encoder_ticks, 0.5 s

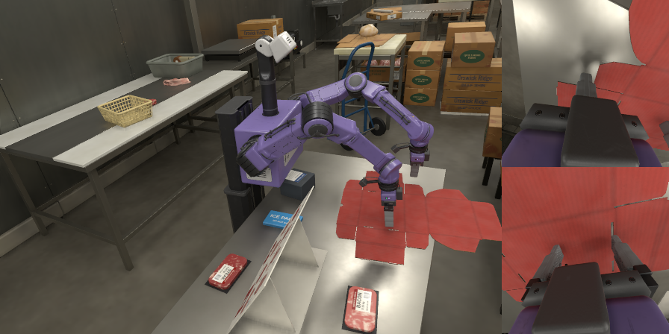R joints 130 4 27 95 -26 -46 52, 531 -102 28, 10 0 -100, 7 -100 0, 94. L joints 114 18 41 72 -33 -79 62, 603 190 43, -1 11 -99, 7 -99 -11, 0. Torso joints 675. Base. Camera 571 -1236 883, -40 77 -49, 91 40 -12
3533,2093,2350,3132,1749,1520,2640,94,3348,2254,2513,2863,1667,1144,2759,0,675,0,0,2048

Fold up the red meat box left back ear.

3530,2091,2347,3132,1745,1528,2639,94,3330,2245,2506,2856,1657,1167,2755,0,675,0,0,2048
